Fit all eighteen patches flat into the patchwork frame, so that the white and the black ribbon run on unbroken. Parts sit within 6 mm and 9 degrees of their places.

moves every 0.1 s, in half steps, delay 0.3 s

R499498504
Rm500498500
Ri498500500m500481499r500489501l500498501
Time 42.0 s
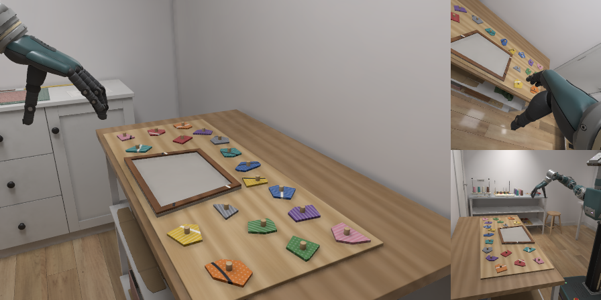C522 R428543404500600500593500537096t515488623i521606624m504606625r487607622l472604602e360514328

Ri496500500m500456485r500458494l502476507
Ri495500500m502446462r502437467l506446496
Rm502461457r503452448l507440467
Ri498500500m502484471l505464455
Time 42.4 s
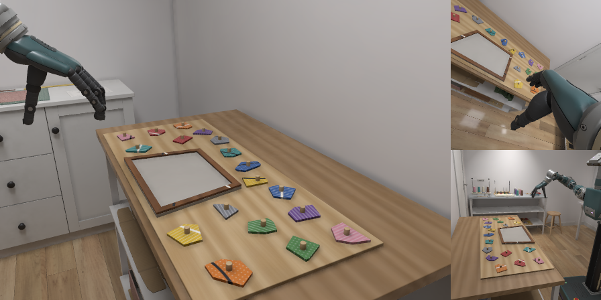C522 R428543404500600500593500537091t515488623i519605624m504582622r487588622l472596606e360514328

Rl501491466
Rm500499494l500501485
Rm500500495r500500498l500501496
Rr500500496l500501498
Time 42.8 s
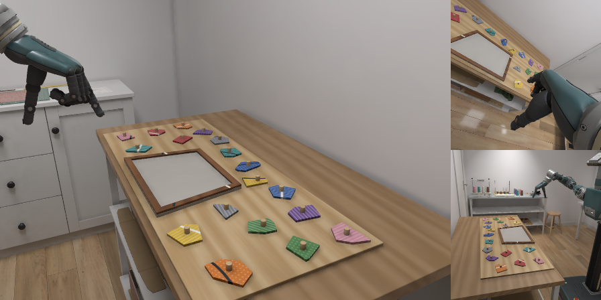C522 R428543404500600500593500537072t515488623i515605624m506543579r490540571l479538565e360514328

R499500502r500500498
R499502502504502501500r500500498
R501504503506504502500
R502506505509506503500e509530499
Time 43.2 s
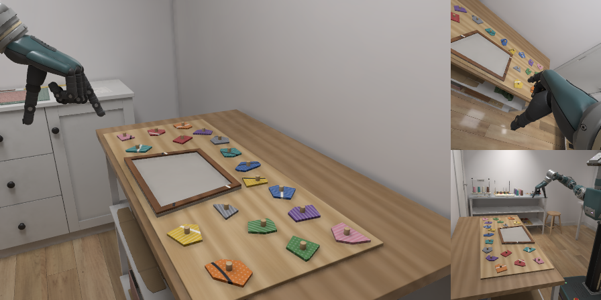C522 R428543404500600500593500537072t515488623i515606624m506543574r490540568l478539560e360514328

R504506508511506504500r500500499e510536497
R505508510513506505500e513544499
R507510515513506505500e518542503
R506512524514506507500e523542506
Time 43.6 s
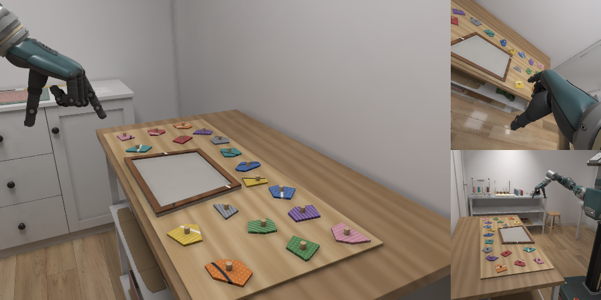C522 R429544404498600506594500533072t515488623i515606624m506543574r490540567l478539560e362520328

R507512533514504507500e528540510
R507510539514502509500
R508508548514500509500
R509506557512498509500e548534526
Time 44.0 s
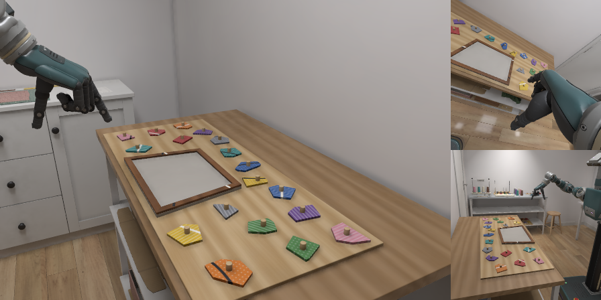C522 R430547408494599516595501530072t515488623i515606624m506543574r490540566l478539560e367529329

R506504564509496505500e537490520
R501496571507496505500e540484523
R497492576505494504500e557498542
R499490578500494504500e563498549
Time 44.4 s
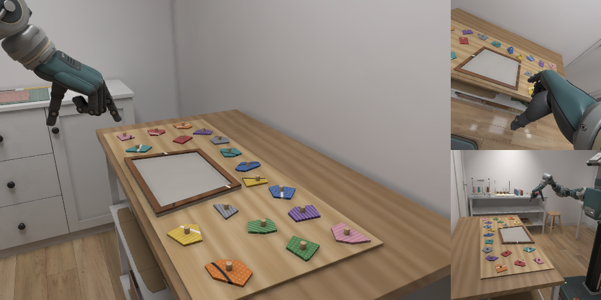C522 R432549419488596524595504531072t515488623i515606624m506543574r490540566l478539560e378537335

R497486578497492501500e558484549
R493482576494492498500e554470550
R490478573491494495500e551464551
R488478568488496493500
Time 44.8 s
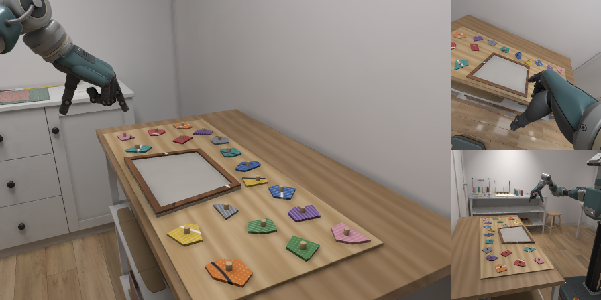C522 R432547434484596525593507535072t515488623i515606624m506543574r490540566l478539560e390536345

R490476562486496493500
R491476554486498491500e530442545
R492476546486498491500e517426534
R489476534487500489500e510428531
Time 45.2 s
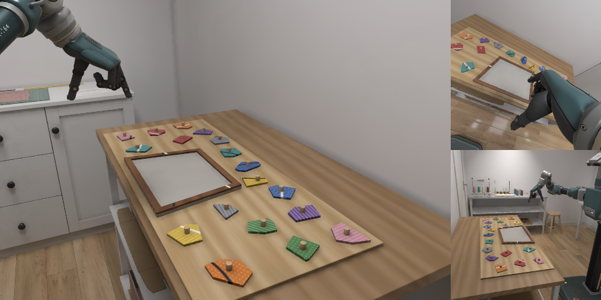C522 R431543446486597518592506538072t515488623i515606624m506543574r490540566l478539560e398531353

R491480531487500489500e513452535
R495482526487502489500e509454529
R497484520489502490500e505462525
R496486516492502493500e501468515
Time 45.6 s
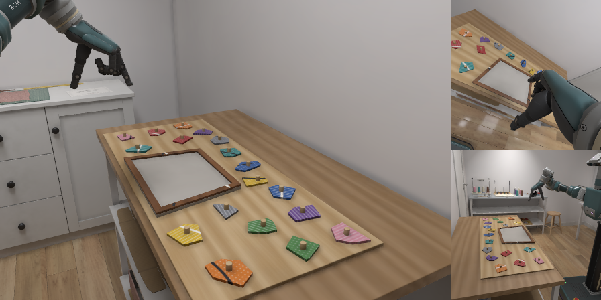C522 R430539454492599508592504538072t515488623i515606624m506543574r490540566l478539560e403519362

R496490511494502493500e500478511
R496492505
R497496503
hold
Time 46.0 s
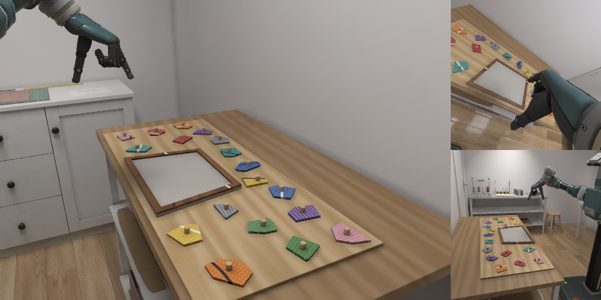C522 R430536458498600501593501537072t515488623i515606624m506543574r490540566l478539560e405511368

hold
hold
hold
R495498502
R492498504
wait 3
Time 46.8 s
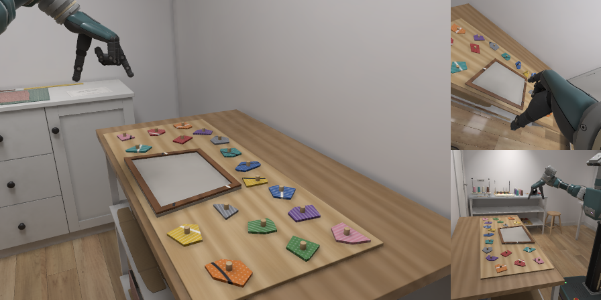C522 R430536458500600500593500536072t515488623i515606624m506543574r490540566l478539560e405509369

B501500500
B507502502
B517505504
B529508506
B539510507
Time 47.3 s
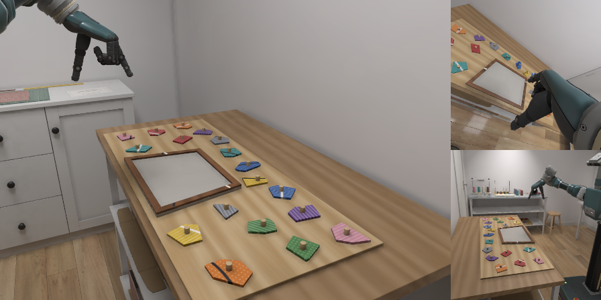C522 R430535458500600500593500536072t515488623i515606624m506543574r490540566l478539560e406509370

B546512509
B550514510
B553515511
R496498500 B553515511
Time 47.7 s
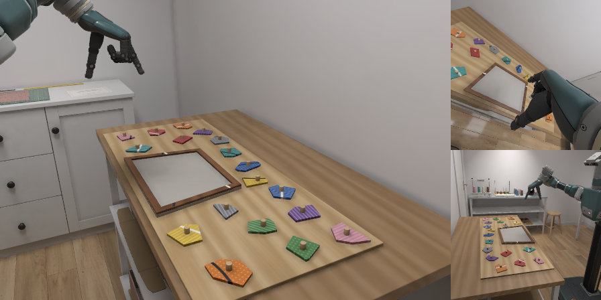C522 R439535468500600500593500538072t515488623i515606624m506543574r490540566l478539560e419509380

B551514511
B547512510
B541510508
B532508506
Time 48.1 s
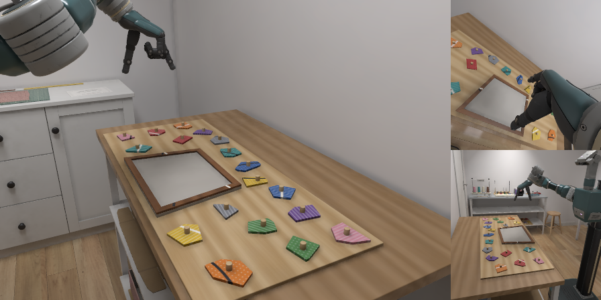C522 R454536483500600500592500540072t515488623i515606624m506543574r490540566l478539560e433509393

B522506505
B511503503
hold
hold
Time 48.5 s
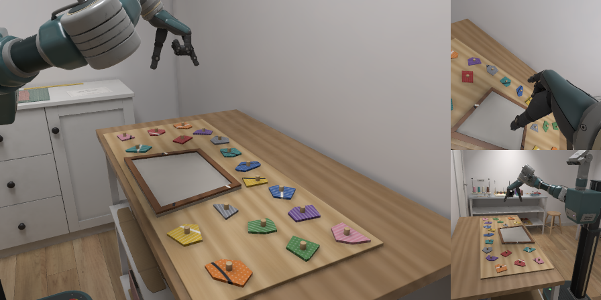C522 R468536498499600500590500543072t515488623i515606624m506543574r490540566l478539560e450509408

hold
hold
hold
hold
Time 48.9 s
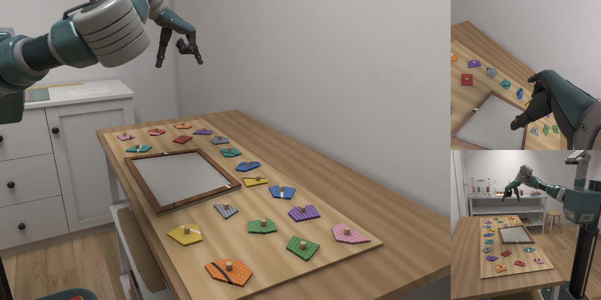C522 R469535499500600500590500543072t515488623i515606624m506543574r490540566l478539560e451509408

hold
hold
hold
R497488501e501490498
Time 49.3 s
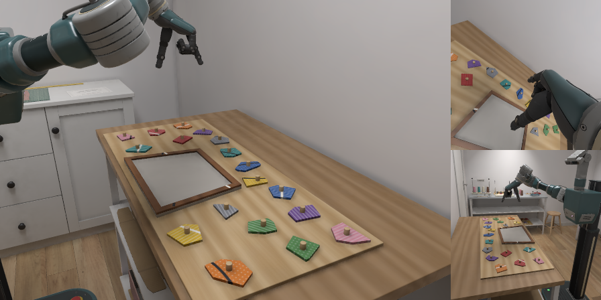C522 R469536500500600500590500543072t515488623i515606624m506543574r490540566l478539560e451509409

R497470501e501474498
R497454503e499458497
R497452503e498456499
R497456501e499460497
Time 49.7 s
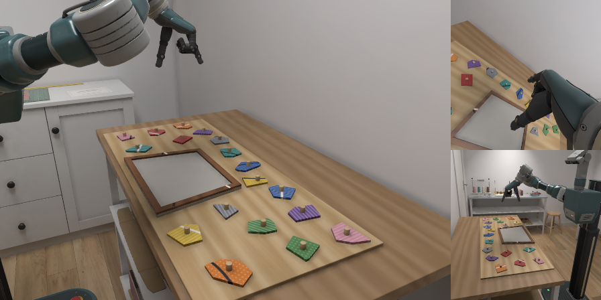C522 R469534499500600500590500543072t515488623i515606624m506543574r490540566l478539560e451509409

R497470501e500470496
hold
hold
hold
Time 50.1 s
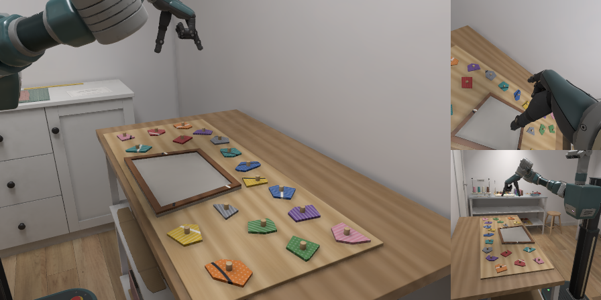C522 R469525500500600500590500543072t515488623i515606624m506543574r490540566l478539560e451500409

hold
hold
R491502505500498500500t500502500i500499500
R487508509500494500500t500507502i500493502
R478520519500490500500t500512501i500488501
